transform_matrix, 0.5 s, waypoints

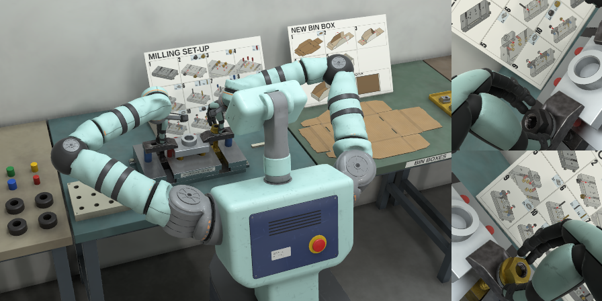R 541 0 132, 0 -1 -100, 99 12 0, 36, tips 13 15 104, 20 63 105, 5 64 106. L 543 175 131, -1 0 -100, -97 24 1, 36, tips 13 -15 105, 20 -63 105, 5 -64 106. Base. Camera -824 523 1135, 74 -30 -60, -35 -94 4
right matrix: -0.122 0.993 0.002 0.541 0.992 0.122 -0.011 0.000 -0.011 0.001 -1.000 0.132; gripper: 0.036; thumb: 0.013 0.015 0.104; index: 0.020 0.063 0.105; middle: 0.005 0.064 0.106
left matrix: -0.237 -0.972 -0.009 0.543 -0.972 0.237 -0.004 0.175 0.006 0.007 -1.000 0.131; gripper: 0.036; thumb: 0.013 -0.015 0.105; index: 0.020 -0.063 0.105; middle: 0.005 -0.064 0.106
base: 0.000 0.000 0.000

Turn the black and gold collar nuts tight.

right matrix: -0.757 0.654 0.003 0.543 0.654 0.757 0.004 -0.001 0.000 0.005 -1.000 0.132; gripper: 0.010; thumb: 0.013 0.021 0.104; index: 0.020 0.055 0.105; middle: 0.005 0.056 0.105
left matrix: 0.487 -0.873 0.002 0.544 -0.873 -0.487 0.000 0.175 0.002 -0.002 -1.000 0.131; gripper: 0.012; thumb: 0.013 -0.024 0.103; index: 0.020 -0.055 0.105; middle: 0.005 -0.056 0.104
